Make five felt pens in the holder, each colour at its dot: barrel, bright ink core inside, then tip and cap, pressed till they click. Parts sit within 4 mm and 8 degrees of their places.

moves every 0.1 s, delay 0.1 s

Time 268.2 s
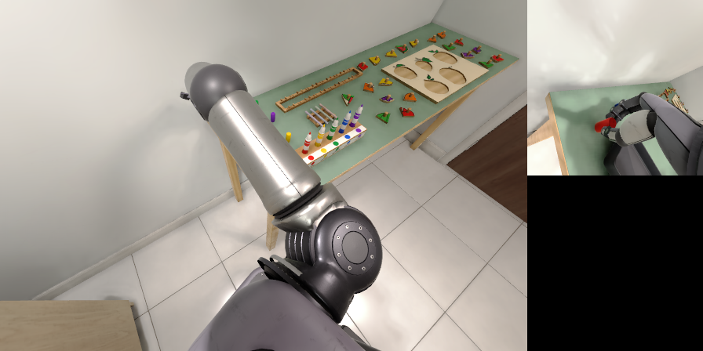C558 R468631399500600500549500587010t513528604i520551605m506551605r492536547e486549318 E452558

R515440490500503499500
R522438485501504499500
R531441479501505499500
R539447474501506499500
R546455470500507499500
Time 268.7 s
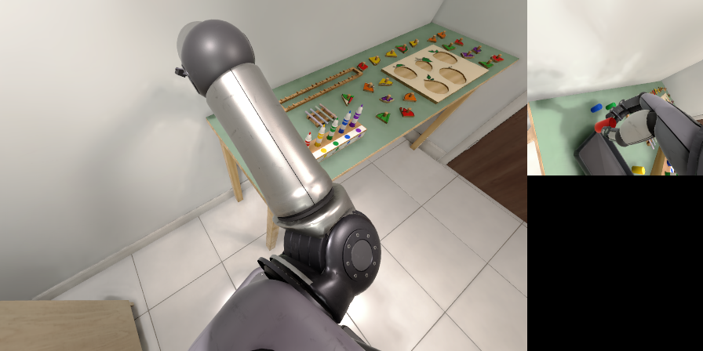C558 R476608394500600501553499585010t512528604i520551605m506551605r492536547e491529309 E452558

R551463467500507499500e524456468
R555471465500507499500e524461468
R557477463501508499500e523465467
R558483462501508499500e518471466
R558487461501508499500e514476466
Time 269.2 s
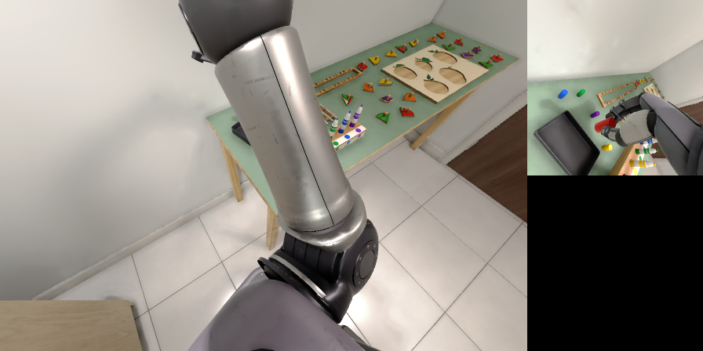C558 R496595381501600502561498579010t512528604i520551605m506551605r492536547e500513296 E452558

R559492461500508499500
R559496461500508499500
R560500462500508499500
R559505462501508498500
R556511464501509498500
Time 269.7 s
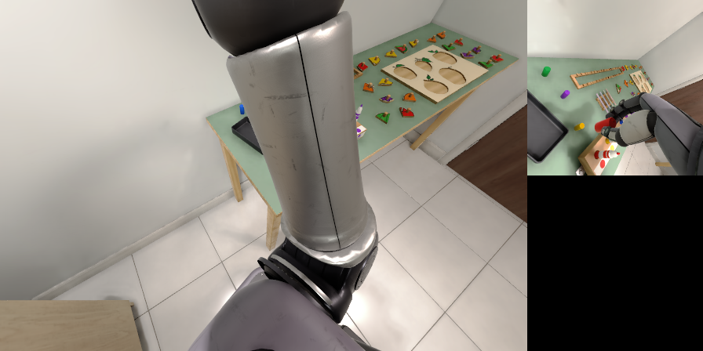C558 R521592366502600503570497572010t512528604i520551605m506551605r492536547e504507284 E452558

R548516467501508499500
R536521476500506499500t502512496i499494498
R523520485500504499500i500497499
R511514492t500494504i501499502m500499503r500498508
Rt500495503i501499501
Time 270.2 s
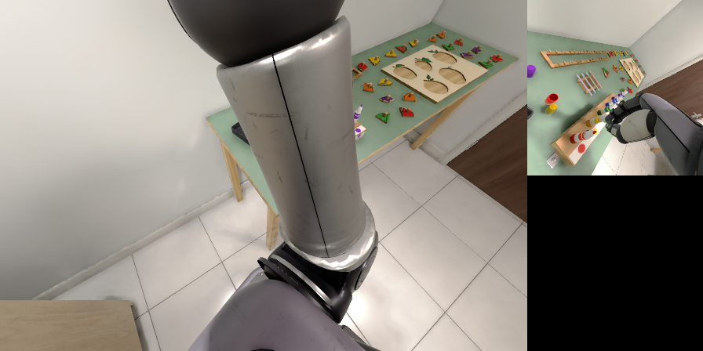C558 R537600355504600503576495565000t513539601i519546604m505545603r492536547e500508284 E452558

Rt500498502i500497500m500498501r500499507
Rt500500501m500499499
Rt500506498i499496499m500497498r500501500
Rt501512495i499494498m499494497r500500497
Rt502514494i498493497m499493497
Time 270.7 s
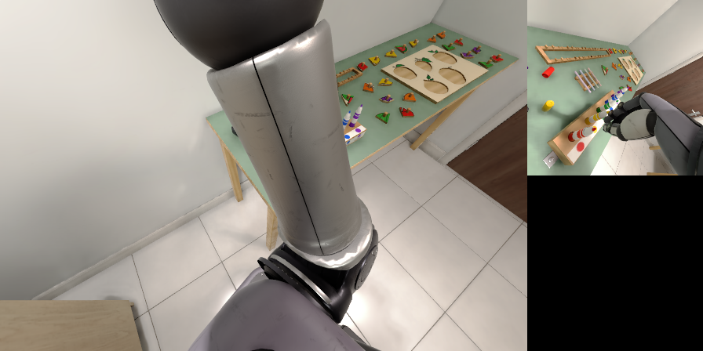C558 R538601355504600503576495565000t513536604i519543605m505543604r492534555e499508285 E452558

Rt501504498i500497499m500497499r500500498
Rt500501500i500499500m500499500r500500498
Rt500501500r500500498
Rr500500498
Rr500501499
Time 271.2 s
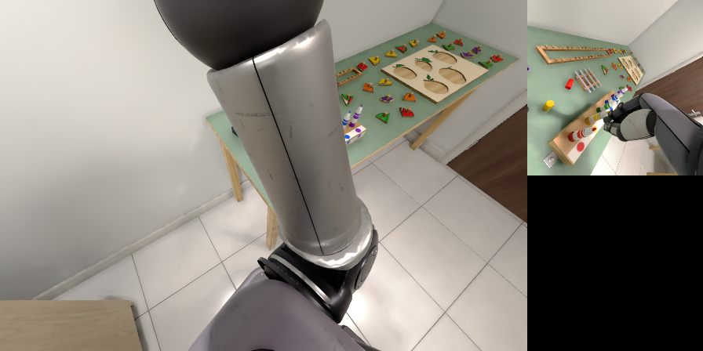C558 R538601355504600503576495565000t513536604i520543605m505542605r492534551e499508285 E452558

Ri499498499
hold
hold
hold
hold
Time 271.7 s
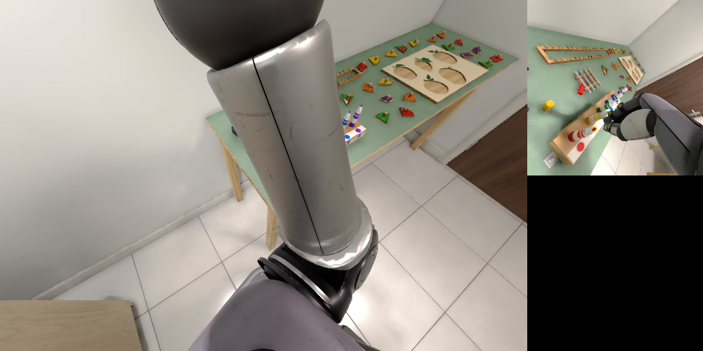C558 R538601355504600503576495565000t513536604i519543605m505542605r492535550e499508285 E452558

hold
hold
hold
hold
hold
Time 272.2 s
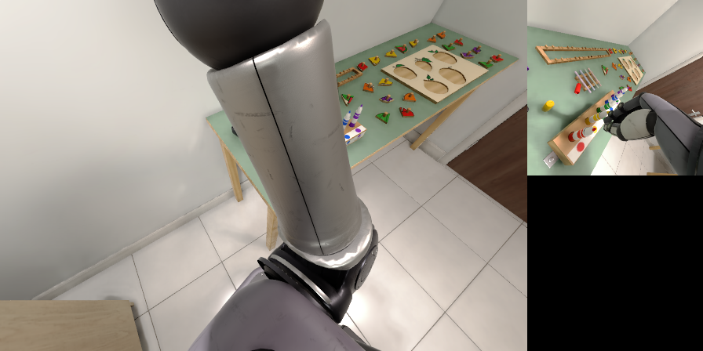C558 R538601355504600503576495565000t513536604i519543605m505542605r492535550e499508285 E452558

hold
hold
Rt500498501i501505502m500497497
Rt500483503i501519504m499491487r500500501
Rt500473503i498534502m499490472r500499503
Rt499468500i495534498m500496465r500499504
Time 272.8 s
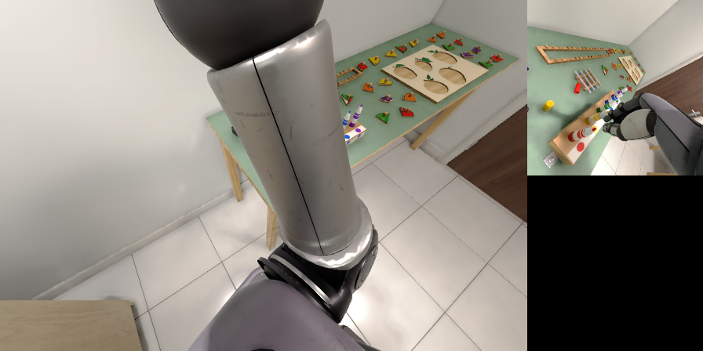C558 R538601355504600503576495565006t513527606i521555608m504536596r492535551e499508285 E452558

Rt500469496i493527495m501503473r500499504
Rt500478496
Ri497509497
hold
hold
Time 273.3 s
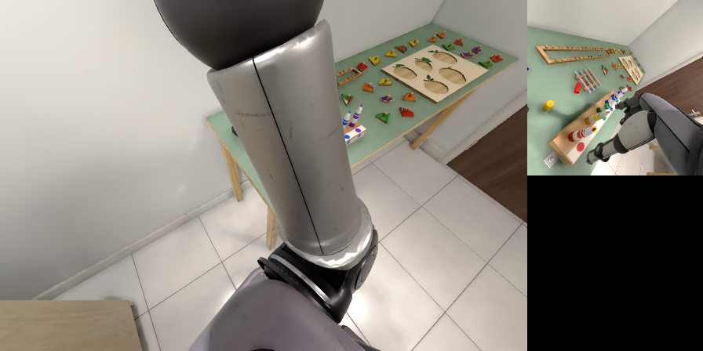C558 R538601355504600503576495565058t512490604i513586605m505536563r492534555e499508285 E452558

hold
R500489499t500503501i499495501
R501480502500502500500t500511501i499488501
R503475512500511500500i500488500
R506479524499523501500t500512500
R509490539498533502500t500511500i500493499
